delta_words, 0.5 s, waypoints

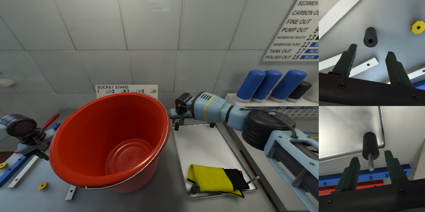R 120 532 474, -3 98 21, -99 0 -10, 44. L -504 504 248, 0 100 0, -69 0 -72, 52. Base. Head 0 40. Camera 615, 0 64 77, 100 0 0

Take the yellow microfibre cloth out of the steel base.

R right 14 up 4 near 24 tipnear 1 cw 1 open 37 L right 3 down 20 B500500500
